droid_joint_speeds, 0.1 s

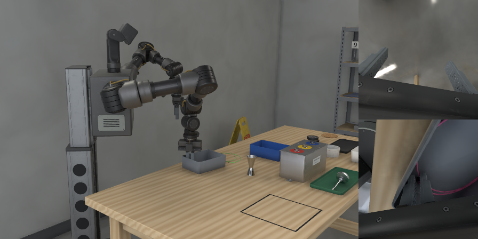R joints 104 2 -127 115 -52 -2 -57, 408 -65 18, 0 0 -100, 97 -25 0, 9. L joints -31 121 19 125 -62 13 141, 384 465 153, 0 0 -100, 0 100 0, 110. Torso joints 672. Base. Camera 196 -1836 631, 9 97 -21, 100 -9 0

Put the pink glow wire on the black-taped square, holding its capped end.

[-0.03, 0.00, -0.01, -0.04, 0.01, -0.01, -0.03, 1.00, -0.02, 0.01, 0.01, -0.02, 0.01, 0.01, 0.00, 0.00, 0.000, 0.000, 0.000, 0.00]
